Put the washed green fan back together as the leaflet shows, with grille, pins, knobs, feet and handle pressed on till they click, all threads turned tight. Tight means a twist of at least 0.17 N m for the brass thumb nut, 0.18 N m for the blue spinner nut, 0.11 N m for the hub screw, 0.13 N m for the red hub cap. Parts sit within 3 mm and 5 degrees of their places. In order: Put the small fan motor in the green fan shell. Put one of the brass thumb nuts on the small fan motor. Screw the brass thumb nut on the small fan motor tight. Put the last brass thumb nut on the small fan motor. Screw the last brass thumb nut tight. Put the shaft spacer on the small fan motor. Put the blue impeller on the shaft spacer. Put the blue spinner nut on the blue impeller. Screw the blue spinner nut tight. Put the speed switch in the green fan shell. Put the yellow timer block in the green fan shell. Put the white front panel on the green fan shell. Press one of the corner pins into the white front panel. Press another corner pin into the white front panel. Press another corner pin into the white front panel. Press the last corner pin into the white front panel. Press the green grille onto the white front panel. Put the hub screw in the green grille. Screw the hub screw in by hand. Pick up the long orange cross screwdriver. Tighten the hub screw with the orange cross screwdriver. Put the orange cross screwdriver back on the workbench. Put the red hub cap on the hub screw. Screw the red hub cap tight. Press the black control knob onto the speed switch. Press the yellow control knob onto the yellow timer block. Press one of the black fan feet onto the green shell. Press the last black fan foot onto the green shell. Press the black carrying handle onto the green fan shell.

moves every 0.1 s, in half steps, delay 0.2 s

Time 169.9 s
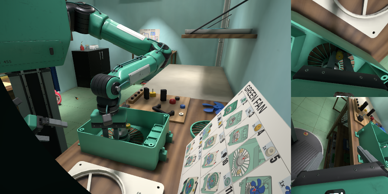C522 R411591384553557563578439489110e303578396 L469593366499600500402499519022e515522445

L500502500501606498500
L500502500498606499500
L500502500498608499500e508468486
L500502500499608498500
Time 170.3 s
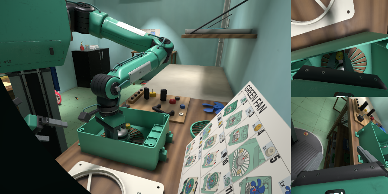C522 R411591384553557563579439489110e304578396 L469593366500600501444499583022e517517442

L498502499499608498500
L498502499501608498500
L498502499500608500500
L498502499498608499500
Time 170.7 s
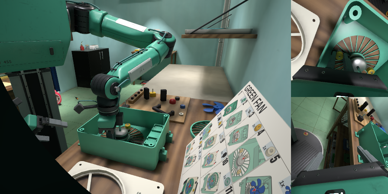C522 R411591384553557563579439489110e304578396 L469593366500600500519500598022e518510439

L498502499498606499500e504474486
L498502499500606500500
L498502499500606500500
L498502499500600500500
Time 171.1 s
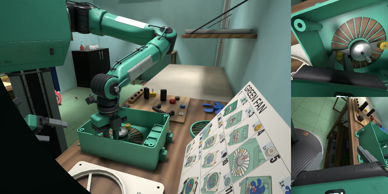C522 R411591384553557563579439489110e304578396 L469593366500600500583500556022e519505437

L498500499500564500500
L498500499500526500500
hold
hold
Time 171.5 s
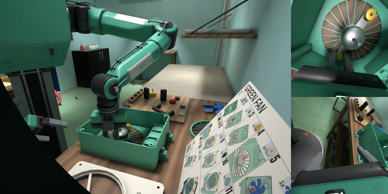C522 R411591384553557563579439489110e304578396 L469593366500600500600500502022e519502435

L498498499
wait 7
L498498499500500500511
L498500499
L498500499498492499500
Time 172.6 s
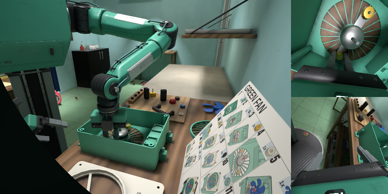C522 R411591384553557563579439489110e303578396 L469593366500600500600500501022e519502435

L498500501498456499500
L498500501500418500500
L498498499500398500500
L498498499500394500500
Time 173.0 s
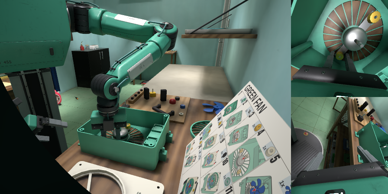C522 R411591384553557563579439489110e303578396 L469593366500600500591500541033e519505437

L499498502500394500500e495524509
L499498502500394500500
L498498499500394500500
L498500501500394500500e495522509
